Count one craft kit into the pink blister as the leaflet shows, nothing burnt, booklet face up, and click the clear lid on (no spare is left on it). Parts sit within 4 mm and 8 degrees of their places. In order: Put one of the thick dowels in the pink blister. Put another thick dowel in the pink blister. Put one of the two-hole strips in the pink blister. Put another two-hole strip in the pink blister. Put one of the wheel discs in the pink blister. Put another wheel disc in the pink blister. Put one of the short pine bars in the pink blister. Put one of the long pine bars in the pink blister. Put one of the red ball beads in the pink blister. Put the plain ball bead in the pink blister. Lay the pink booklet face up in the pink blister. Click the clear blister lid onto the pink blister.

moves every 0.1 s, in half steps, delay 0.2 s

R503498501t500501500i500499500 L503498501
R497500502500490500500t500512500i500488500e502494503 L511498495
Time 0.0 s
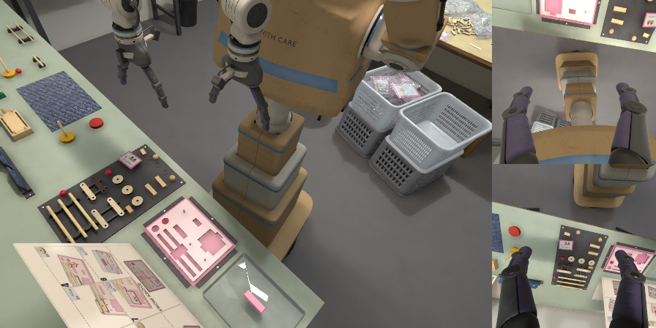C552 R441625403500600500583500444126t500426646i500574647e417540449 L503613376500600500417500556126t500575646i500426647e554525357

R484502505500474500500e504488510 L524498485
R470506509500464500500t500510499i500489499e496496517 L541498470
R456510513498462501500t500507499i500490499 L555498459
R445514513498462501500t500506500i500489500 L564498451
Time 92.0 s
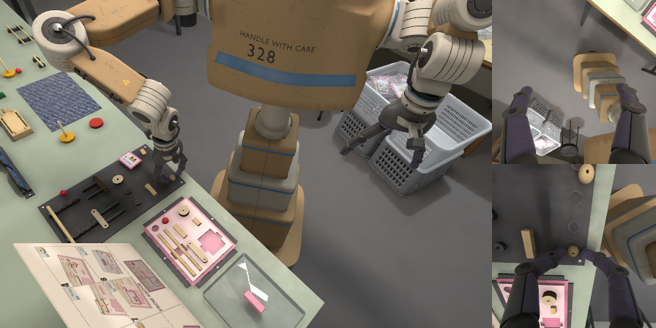C552 R457681376500600500570500571024t500480646i500520646e413584389 L578613346500600500402500519126t500575646i500426647e629526362

R500498502
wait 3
Rt500504500i500496500
hold
Rt500504500i500496500
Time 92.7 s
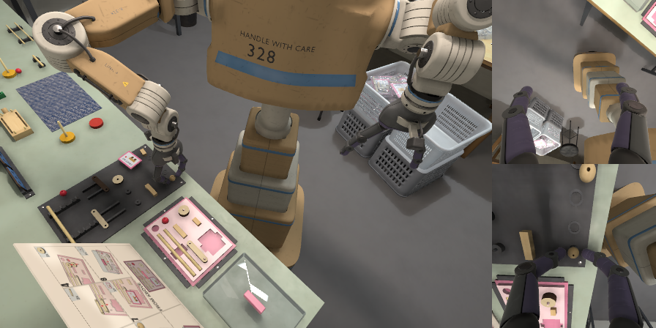C552 R457682376500600500570500571023t500480646i500520646e413585389 L578613346500600500402500519126t500575646i500426647e629526362

Rt500504500i500496500
Rt500504500i500496500
Rt500501499i500498499
Rt500504498i500493497
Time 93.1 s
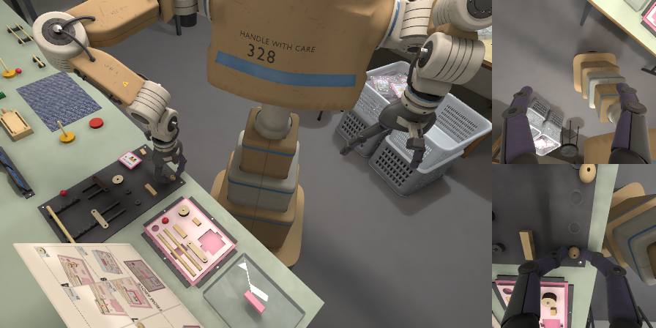C552 R457682376500600500570500571016t500484646i500516647e413585389 L578613346500600500402500519126t500575646i500426647e629526362

Rt500507497i500488495
Rt500508497
Rt500508497
Rt500507498i500491497
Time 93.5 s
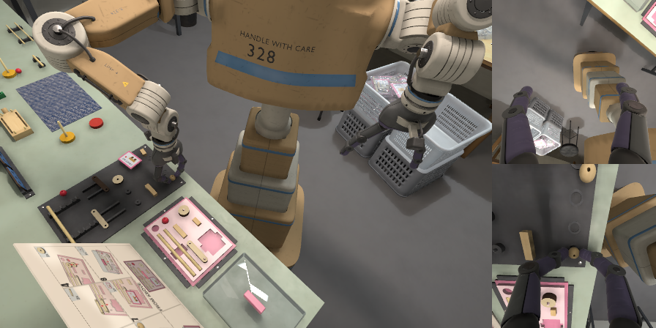C552 R457682376500600500570500571013t500484646i500514646e413585389 L578613346500600500402500519126t500575646i500426647e629526362

Rt500504499i500495499
Rt500503499i500496499
R500490502
R500476502i500495498
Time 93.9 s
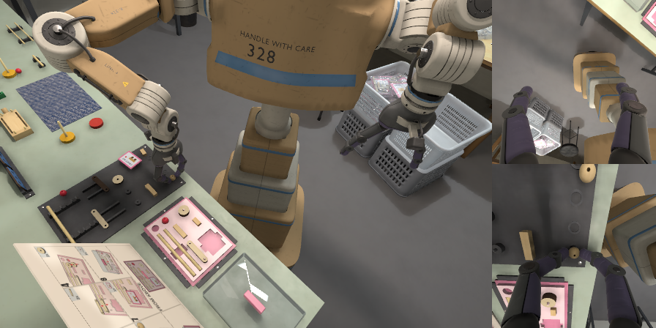C552 R457682376500600500570500571014t500485646i500515646e413585389 L578613346500600500402500519126t500575646i500426647e629526362

R501460492500494500500
R498448474500486500500
R494456448500482502500
R491478425500480502500
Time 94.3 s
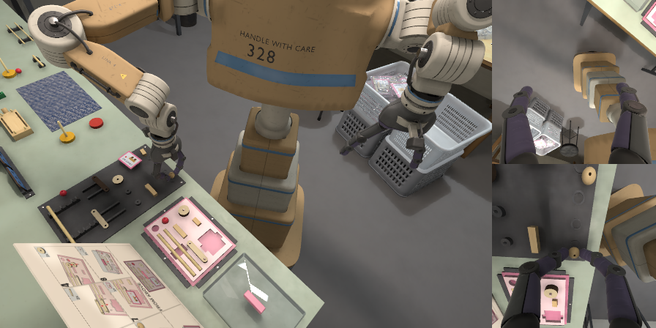C552 R456674373501600499567500575014t500484646i500515646e412580389 L578613346500600500402500519126t500575646i500426647e629526362

R489492411502480500500e528484472
R488498409500480500500i500494498
R488496407498480500500t500505499i500493498
R488496405498480500500t500506498i500492497
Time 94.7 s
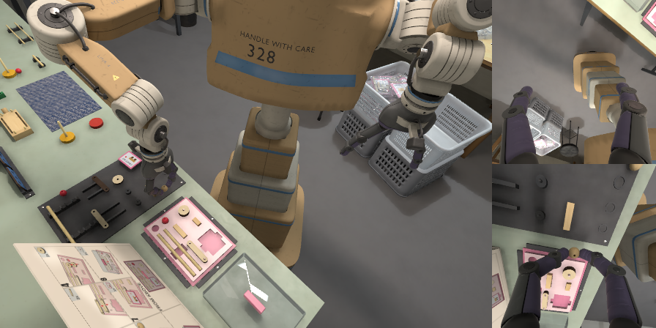C552 R454672355500600501555499584014t500484646i500515646e418576384 L578613345500600500402500519126t500575646i500426647e629527362

R488506417498480500500i500490497
R491522439498480502500t500507497i500489496
R495528464498482502500t500508497i500488496
R498524486498486500500
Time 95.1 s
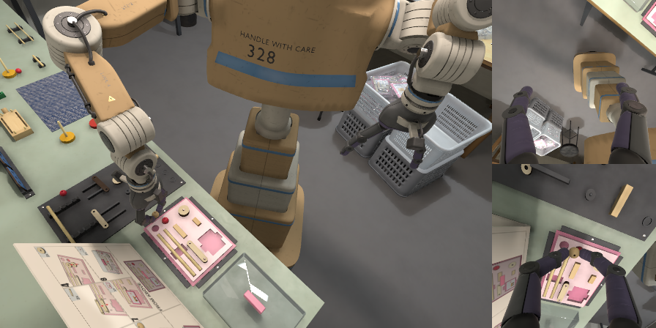C552 R451674337500600501541499591013t500485646i500515646e427577376 L578613345500600500402500519126t500575646i500426647e629526362

R500516498496490501500t500506497i500490496
Rt500504499i500494498
Rt500503499i500495498
hold
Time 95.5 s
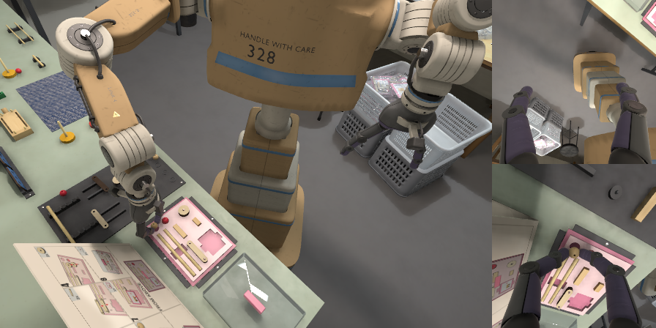C552 R451678335500600500534500594013t500485646i500515646e429580375 L578613346500600500402500519126t500575646i500426647e629526362

Ri500496498
R501500504
R501504504
R501506504
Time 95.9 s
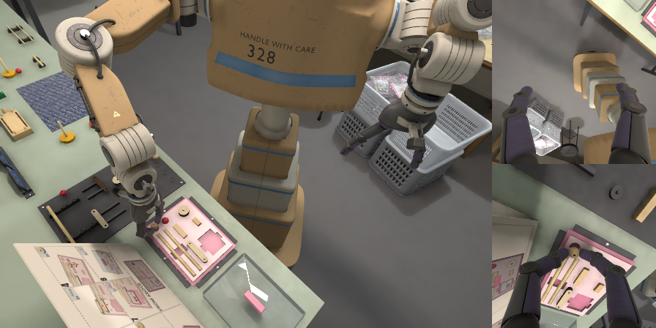C552 R451679335500600500534500594014t500484646i500515646e429580375 L578613346500600500402500519126t500575646i500426647e629526362

R501506504
R501504504
hold
hold
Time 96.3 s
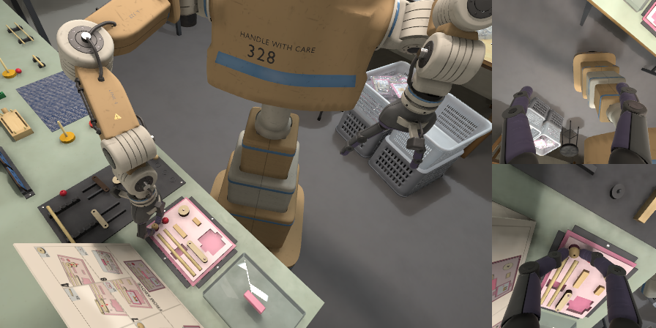C552 R451680335500600500534500594014t500484646i500515646e429581375 L578613346500600500402500519126t500575646i500426647e629526362

hold
hold
hold
R499498504
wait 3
Rt500502499i500498499
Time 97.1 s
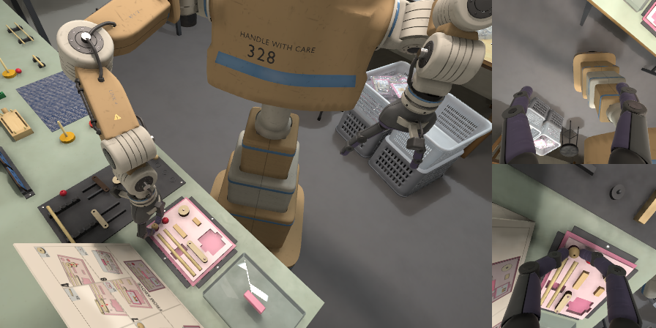C552 R451680335500600500534500594014t500484646i500515646e429581375 L578613346500600500402500519126t500575646i500426647e629526362

Rt500501500i500499500
Rt500498500i500502500
Rt500497500i500502500
Rt500498500
Rt500498500
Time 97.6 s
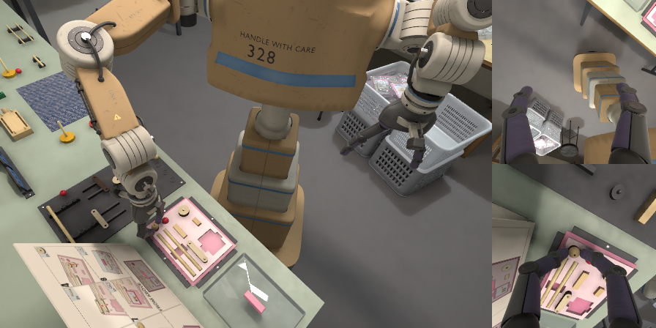C552 R451680335500600500534500594018t500483646i500517646e429581375 L578613346500600500402500519126t500575646i500426647e629526362

hold
hold
Ri500501500
R500488502t500488500i500513500
R500472502t500485500i500516500
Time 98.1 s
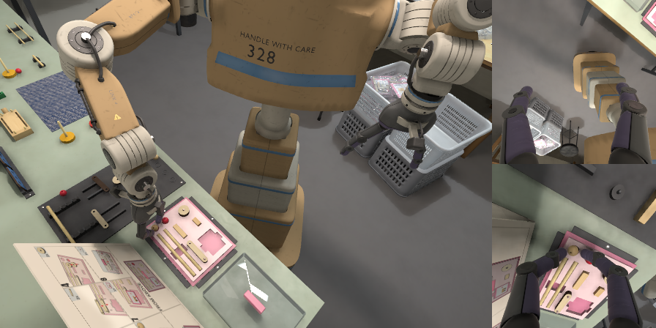C552 R451680335500600500534500594020t500481646i500518646e429581375 L578613346500600500402500519126t500575646i500426647e629526362

R492460515500504500500
R480458539500508500500i500507500
R467468566502510500500e444476543
R458484583502512498500e435484552
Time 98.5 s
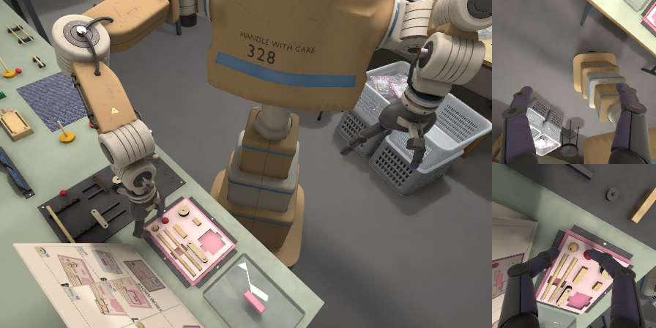C552 R450675337500600500536501593049t500467646i500532646e424576379 L579613345500600500402500519126t500575646i500426647e629526362

R451494594502514500500
R452498596502512500500
R452498596502512500500
R453498594502512500500
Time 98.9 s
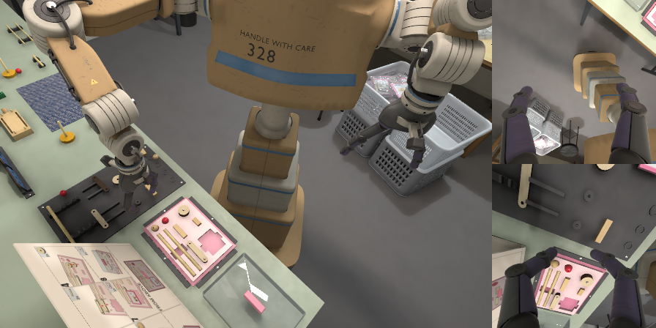C552 R440672355500600500545500589051t500466646i500533646e409574393 L578613346500600500402500519126t500575646i500426647e629526362

R454498596502512500500
R453498594502512500500
R455498590502512500500
R463498576500512500500
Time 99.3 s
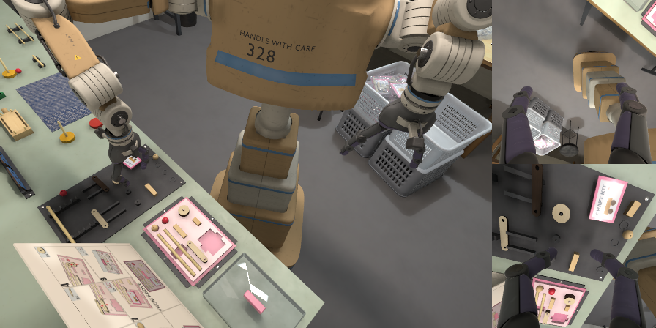C552 R430672376500600500553500585051t500466646i500533646e398575412 L578613346500600500402500519126t500575646i500426647e629526362

R474502554500510500500
R485506535502510500500
R492504515
R499500506
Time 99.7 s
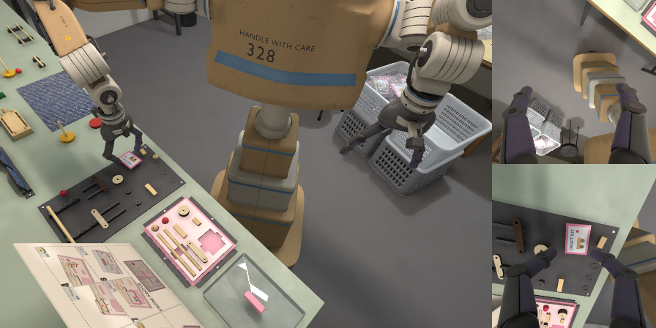C552 R423673390501600500559500580051t500466646i500533646e394576427 L578613346500600500402500519126t500575646i500426647e629526362

hold
R502498502
hold
R502504502
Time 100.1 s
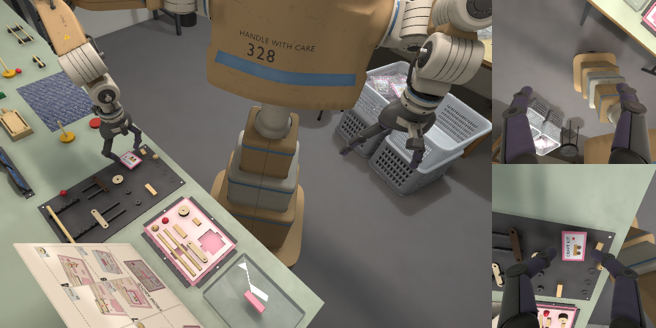C552 R422673391501600501561499579051t500466646i500533646e394576427 L578613346500600500402500519126t500575646i500426647e629526362

R502514502
R500524502498500502500
R500526502
R502522502
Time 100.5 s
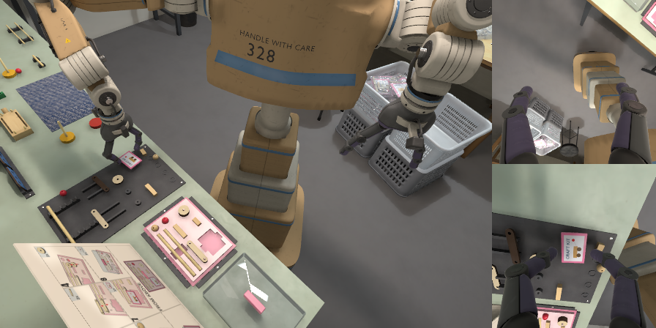C552 R422676391500600501561499579051t500466646i500533646e394577427 L578613346500600500402500519126t500575646i500426647e629526362

R502514502
R502506502
hold
hold
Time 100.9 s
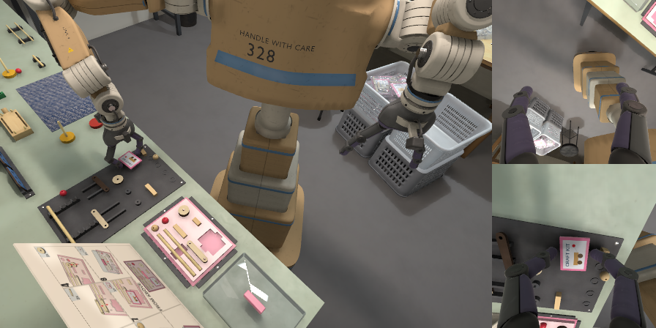C552 R422681391500600500561500579051t500466646i500533646e394579425 L578613346500600500402500519126t500575646i500426647e629526362

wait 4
R502496502
hold
hold
Rt500505500i500496500
hold
Rt500505500i500496500
Rt500505500i500496500
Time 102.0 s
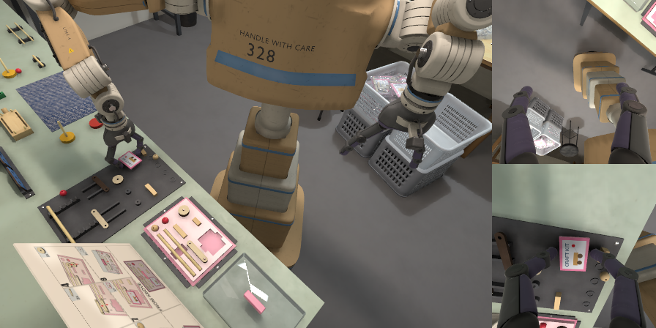C552 R422681391500600500561500579047t500468646i500532646e394579425 L578613346500600500402500519126t500575646i500426647e629526362

Rt500505500i500496500
Rt500501500i500498500
Rt500504498i500492498
Rt500507498i500487497
Rt500509498i500486497
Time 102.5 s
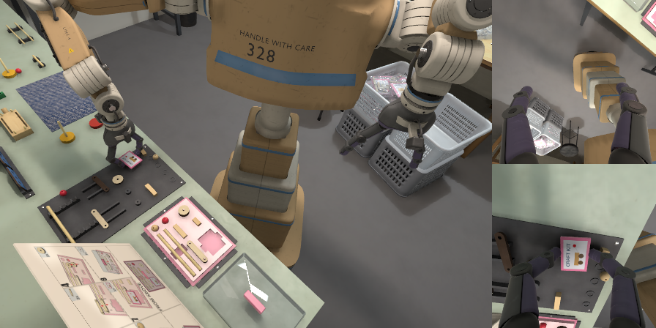C552 R422681391500600500561500579041t500472646i500529647e394579425 L578613346500600500402500519126t500575646i500426647e629526362

Rt500509498
Rt500510498
hold
hold
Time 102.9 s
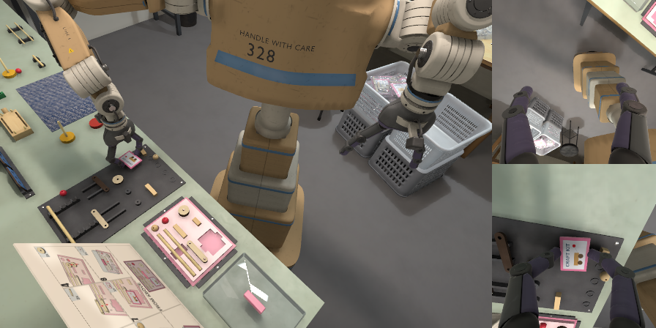C552 R422681391500600500561500579039t500473646i500528646e394579425 L578613346500600500402500519126t500575646i500426647e629526362

R502480500
R506464497e498480498
R522456483500502500500
R543458463
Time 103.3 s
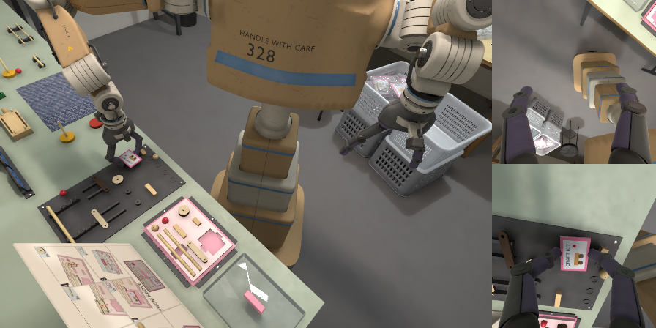C552 R422677391500600500561500579039t500473646i500529647e394577426 L578613346500600500402500519126t500575646i500426647e629526362

R560472444500504500500
R571490435
R578496428500504500500
R578496430500504500500
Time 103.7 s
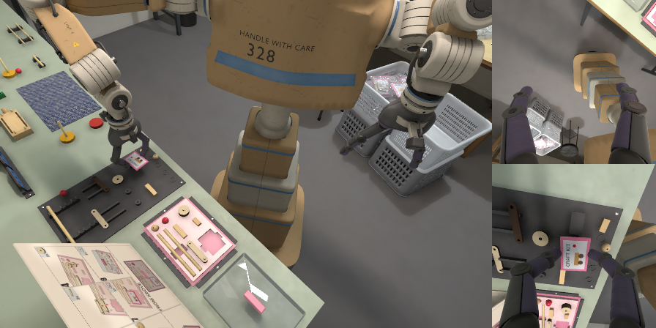C552 R434672380500600500563500578039t500473646i500529647e399575409 L578613346500600500402500519126t500575646i500426647e629526362

R577496432500504500500
R577498432
R575496430500502498500e568498427
R575496430498504498500e576498430
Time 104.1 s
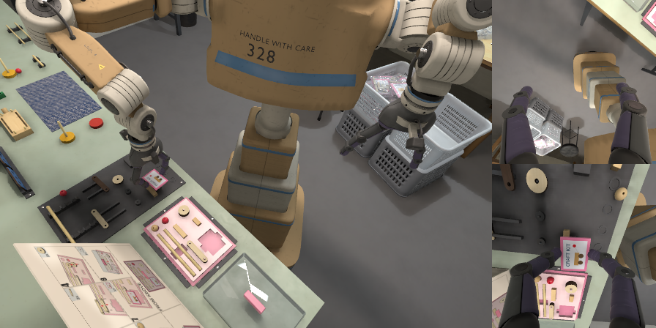C552 R450672364499600501565500576039t500473646i500529647e412576389 L578613346500600500402500519126t500575646i500426647e629526362

R575496430498504500500
R578496428498504500500
R577498432
R575496430498504498500
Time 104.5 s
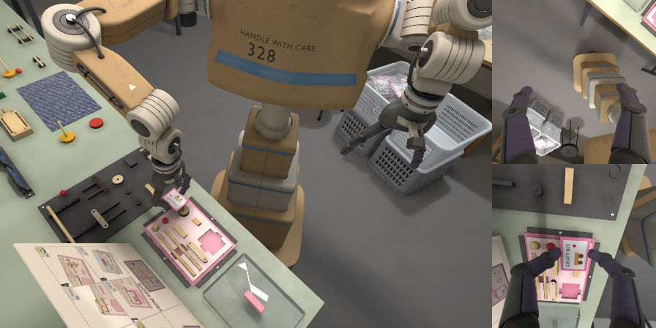C552 R466672348500600501567500574039t500473646i500529647e429576375 L578613346500600500402500519126t500575646i500426647e629526362

R575496430
R573500433498504500500
R559514447498504500500
R539526464
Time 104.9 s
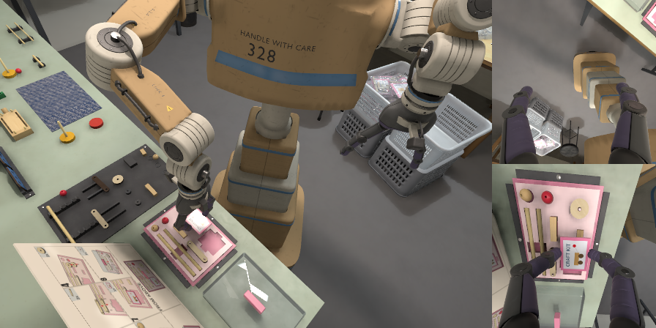C552 R483672332500600501569499572039t500473646i500529647e451578367 L579613346500600500402500519126t500575646i500426647e629526362

R519526481498502500500
R503522495
R496512503
hold
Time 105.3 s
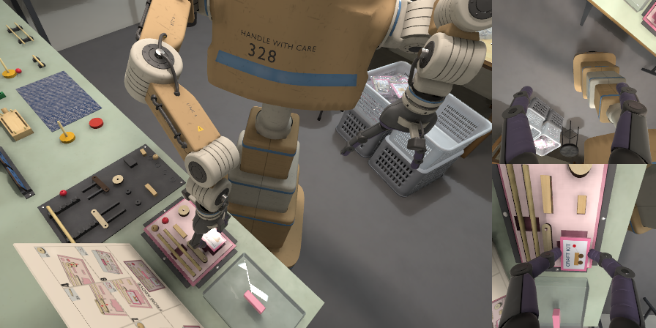C552 R489678326500600501570499571039t500473646i500529647e462583366 L579613345500600500402500519126t500575646i500426647e629526362

hold
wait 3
R497498505
R495498505
hold
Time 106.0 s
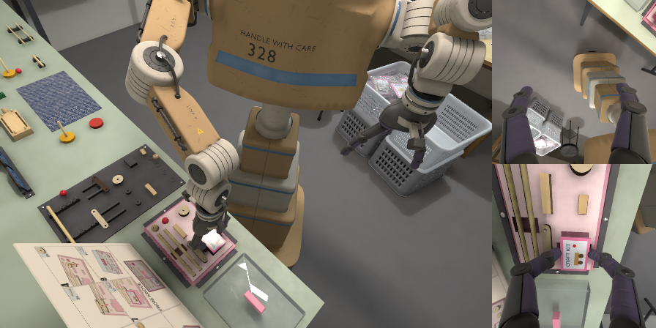C552 R488678326500600500570500571039t500473646i500529647e461583366 L579613346500600500402500519126t500575646i500426647e629526362

hold
hold
R499498504
R499502504
R499506504
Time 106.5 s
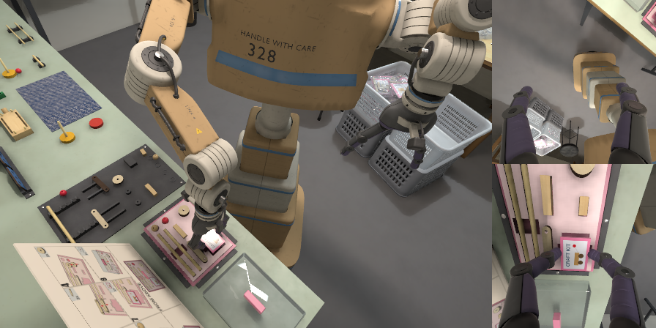C552 R488678327500600500570500571039t500473646i500529647e461583366 L579613346500600500402500519126t500575646i500426647e629526362

R499506504
R499504504
hold
hold
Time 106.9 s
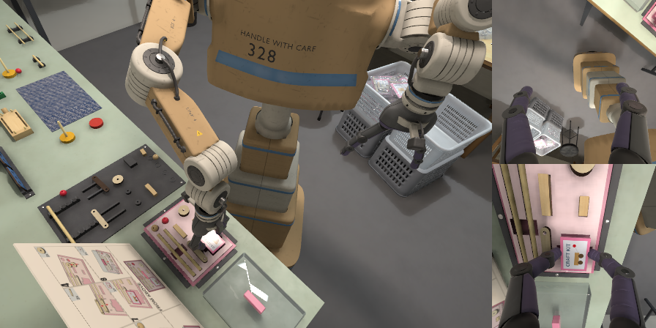C552 R488680327500600500570500571039t500473646i500529647e461584366 L579613345500600500402500519126t500575646i500426647e629526362

hold
Rt500504499i500493499
Rt500499500i500499500
Rt500498500i500502500
Rt500497500i500504500
hold
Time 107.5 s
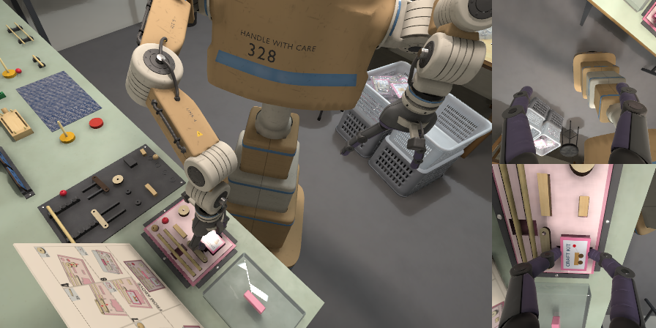C552 R488680327500600500570500571041t500471646i500529647e461584366 L579613346500600500402500519126t500575646i500426647e629526362

Rt500498500i500502500
Ri500499500
Ri500499500
hold
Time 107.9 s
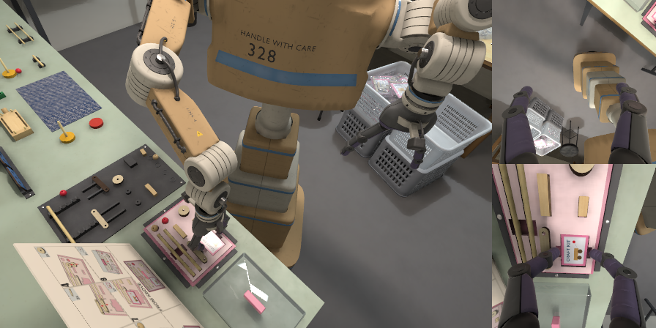C552 R488680327500600500570500571047t500469646i500532647e461584366 L579613346500600500402500519126t500575646i500426647e629526362

hold
hold
Rt500499500
hold
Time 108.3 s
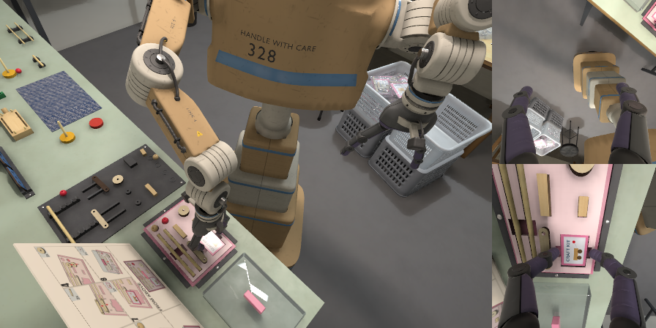C552 R488680327500600500570500571046t500469646i500532647e461584366 L579613346500600500402500519126t500575646i500426647e629526362

hold
Rt500498500
hold
hold
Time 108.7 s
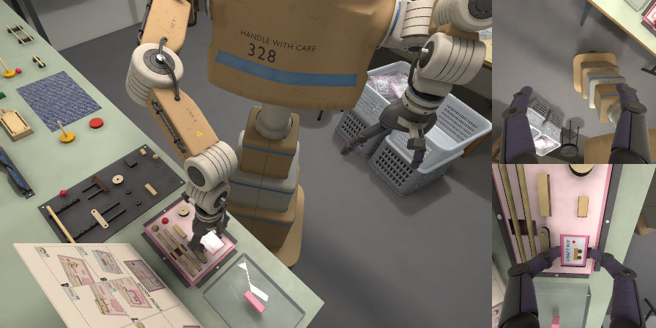C552 R488680327500600500570500571046t500469646i500532647e461584366 L579613346500600500402500519126t500575646i500426647e629526362

hold
hold
hold
hold
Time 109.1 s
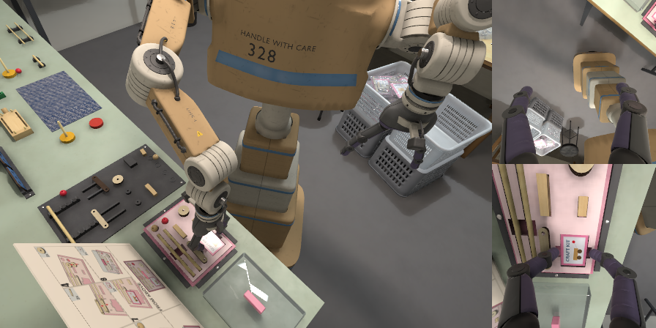C552 R488680327500600500570500571046t500469646i500532647e461584366 L579613346500600500402500519126t500575646i500426647e629526362

hold
hold
hold
hold
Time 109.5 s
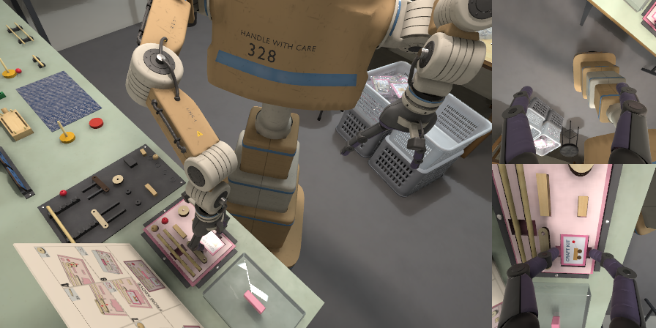C552 R488680327500600500570500571046t500469646i500532647e461584366 L579613346500600500402500519126t500575646i500426647e629526362

hold
hold
hold
hold
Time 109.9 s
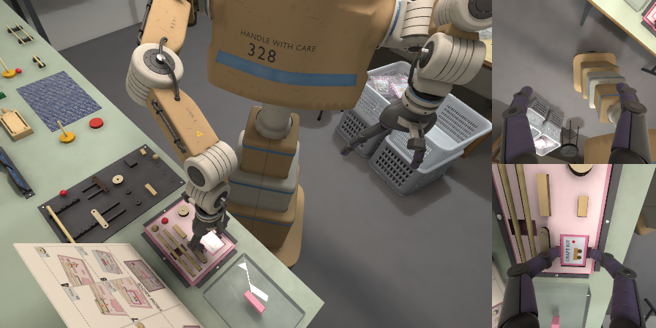C552 R488680327500600500570500571046t500469646i500532647e461584366 L579613346500600500402500519126t500575646i500426647e629526362

hold
hold
hold
hold
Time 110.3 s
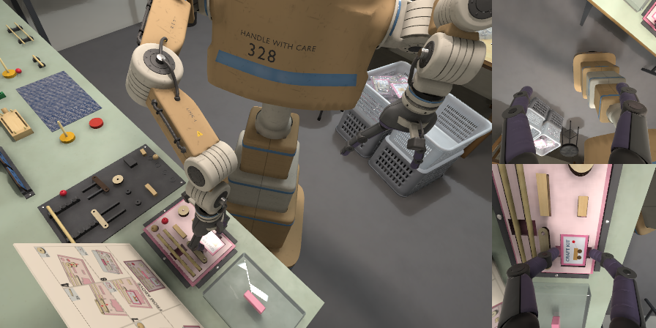C552 R488680327500600500570500571046t500469646i500532647e461584366 L579613346500600500402500519126t500575646i500426647e629526362

hold
Rt500498501
hold
hold
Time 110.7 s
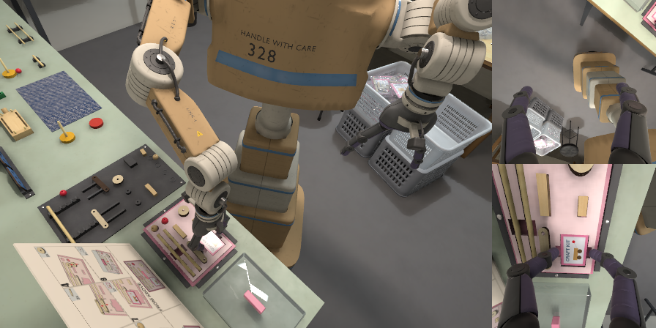C552 R488680327500600500570500571046t500469646i500532647e461584366 L579613346500600500402500519126t500575646i500426647e629526362

hold
Rt500498500
hold
R498494502 Le498508502
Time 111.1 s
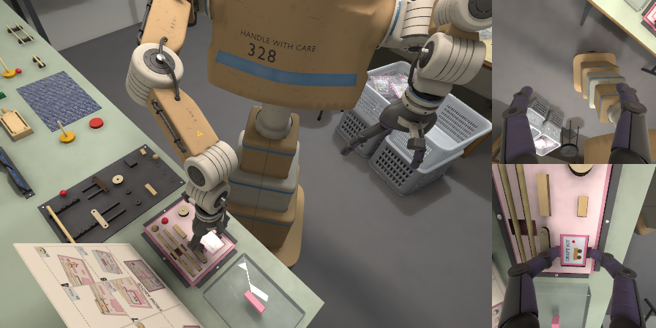C552 R488680327500600500570500571046t500469647i500532647e461584366 L579613346500600500402500519126t500575646i500426647e629526362

R498482502
R498466502
R499448504
R497444505
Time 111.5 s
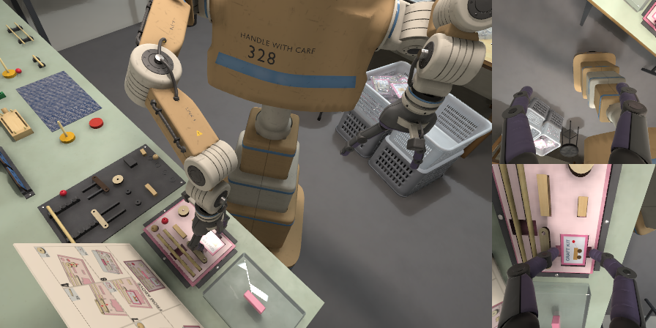C552 R488678326500600500570500571048t500467646i500532647e460582366 L579613345500600500402500519126t500575646i500426647e629527363

R499452504500500498500t500501500
R499466504
R499482504500500500500
hold
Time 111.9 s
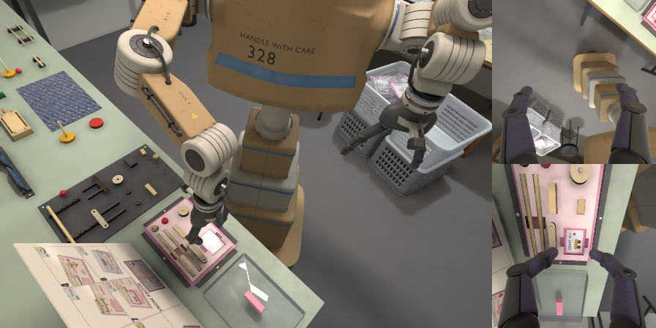C552 R488668327501600499570500571048t500467646i500532647e456576366 L579613346500600500402500519126t500575646i500426647e629527363

hold
R498498502
B500500503
B501501511
